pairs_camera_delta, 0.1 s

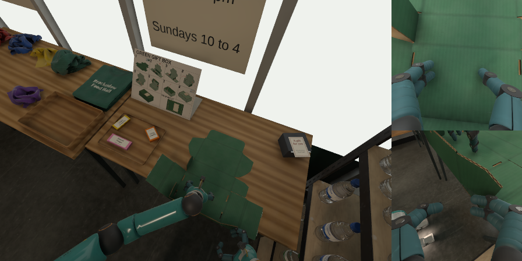R 123 440 779, -49 -18 85, 80 -48 36, 46, tips 0 -32 129, 12 31 130, -12 31 131. L 21 274 879, 14 9 99, 92 37 -16, 84, tips 0 50 146, 12 -51 147, -12 -50 146. Base. Camera 904, 2 -56 -83

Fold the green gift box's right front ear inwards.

R: position x=+9 y=-26 z=+13 rotation rx=-0.1 ry=+0.2 rz=+0.1 grip=+1 thumb thumb_x=+0 thumb_y=+0 thumb_z=+0 index index_x=+0 index_y=+1 index_z=+0 middle middle_x=+0 middle_y=+1 middle_z=+0 | L: position x=-3 y=+10 z=+15 rotation rx=-0.5 ry=-1.9 rz=+0.8 grip=+9 thumb thumb_x=+0 thumb_y=+8 thumb_z=+0 index index_x=+0 index_y=+0 index_z=+0 middle middle_x=+0 middle_y=+0 middle_z=+1 | base forward=+0 left=+0 turn_left=+0.0
